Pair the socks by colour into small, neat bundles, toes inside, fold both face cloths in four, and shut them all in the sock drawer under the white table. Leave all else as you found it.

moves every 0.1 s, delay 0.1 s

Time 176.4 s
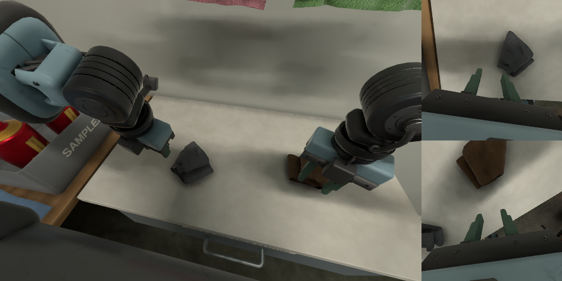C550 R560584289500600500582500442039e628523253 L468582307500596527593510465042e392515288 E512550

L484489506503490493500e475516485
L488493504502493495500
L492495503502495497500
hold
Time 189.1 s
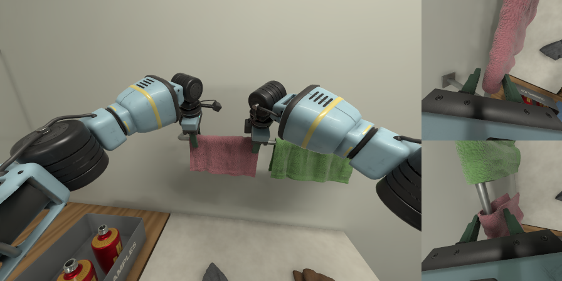C519 R541554386507581559491559420051e580535295 L488554392505589545491545411048e441530309 E508520

hold
hold
hold
R500500500500500500497 L500500500500500501497
hold
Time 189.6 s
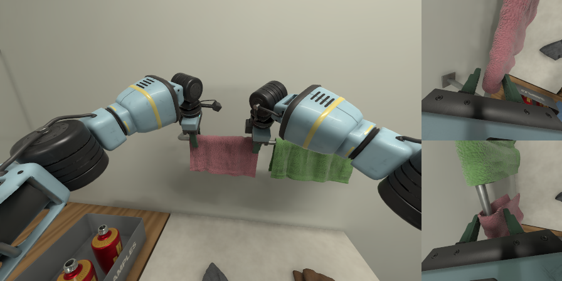C519 R542554386507581559491559420051e581535295 L488554392505589545491545411048e441530309 E508520

R500499500500500500497 L500500500500500500497
R500499500500500500497
R500500500500500500497 L500500500500500500497
R500500500500500500497
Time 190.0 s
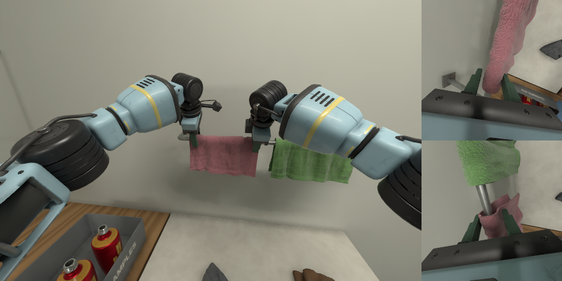C519 R542554386507581559491559420043e581535295 L488554392505589545490545411039e441530309 E508520

R500500500500500500497 L500500500500500500497
R500500500500500500497
R500500500500500500497 L500500500500500500497
R500500500500500500497
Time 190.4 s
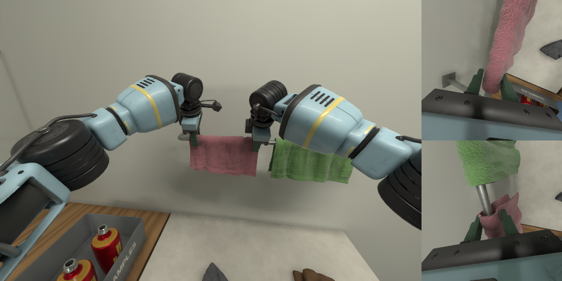C519 R542554386507581559491559420037e581535295 L488554392505589545490545411033e441530309 E508520

R500500500500500500497 L500500500500500500497
R500500500500500500497
R500500500500500500497 L500500500500500500497
R500500500500500500497
